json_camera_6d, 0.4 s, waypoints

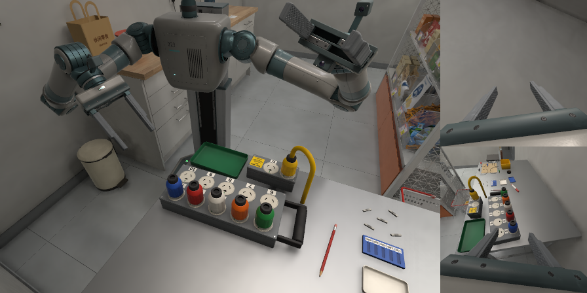R -235 -29 640, 59 79 16, -65 58 -49, 83. L 137 -167 317, -59 15 -79, -69 -61 40, 91. Camera 646, -2 -75 -66
{"right": {"position": [-0.235, -0.029, 0.640], "rotation": [0.481, -0.179, -0.858, -0.651, 0.582, -0.487], "gripper": 0.083}, "left": {"position": [0.137, -0.167, 0.317], "rotation": [0.420, -0.780, -0.463, -0.687, -0.607, 0.399], "gripper": 0.091}}

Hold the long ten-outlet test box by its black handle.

{"right": {"position": [-0.228, -0.017, 0.641], "rotation": [0.493, -0.107, -0.863, -0.691, 0.555, -0.463], "gripper": 0.083}, "left": {"position": [0.129, -0.156, 0.319], "rotation": [0.398, -0.767, -0.503, -0.643, -0.625, 0.443], "gripper": 0.091}}
